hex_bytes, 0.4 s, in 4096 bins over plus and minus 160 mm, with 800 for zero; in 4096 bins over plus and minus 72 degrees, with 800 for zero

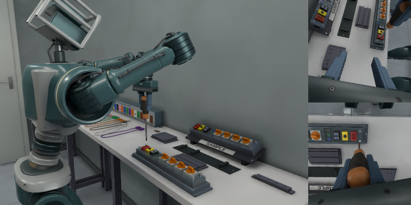R -40 216 1028, 0 100 0, -75 0 66, 29. L -55 166 1231, 37 75 -55, -83 0 -56, 50. Base. Camera 1288, 0 18 98, 100 1 0

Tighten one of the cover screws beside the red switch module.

7F98109138007FF8DAFFF8008008008008008008A9800800800
